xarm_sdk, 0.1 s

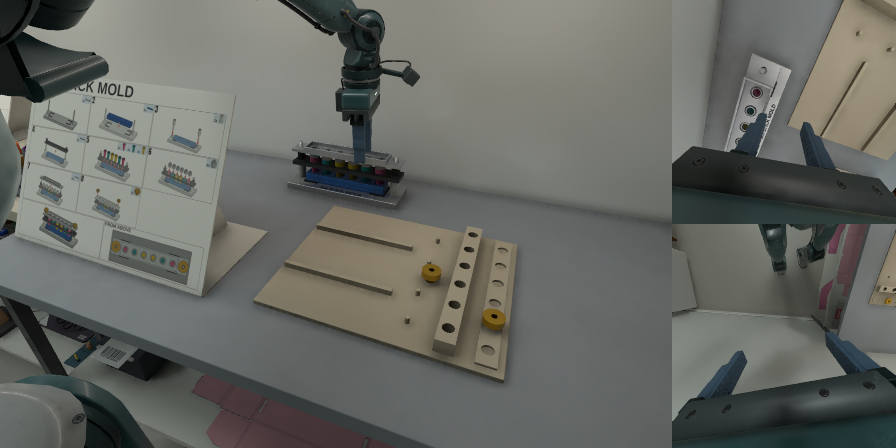R 317 -153 492, 0 0 -100, 0 100 0, 110. L 236 688 123, 5 -1 -100, -18 -98 0, 48. Base. Camera 246 -42 425, -7 84 -54, 100 8 0
right.set_servo_cartesian([316.8, -153.4, 492.3, 180.0, 0.0, 180.0])
right.set_gripper_position(850)
left.set_servo_cartesian([236.2, 688.0, 122.9, 179.8, -2.8, -10.2])
left.set_gripper_position(369)
base.move(0.0, 0.0, 0.0)

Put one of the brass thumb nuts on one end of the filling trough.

right.set_servo_cartesian([316.8, -153.4, 492.3, 179.9, 0.0, 180.0])
left.set_servo_cartesian([258.5, 642.5, 115.9, 179.4, -2.1, -3.1])
base.move(0.1, 0.1, 0.0)
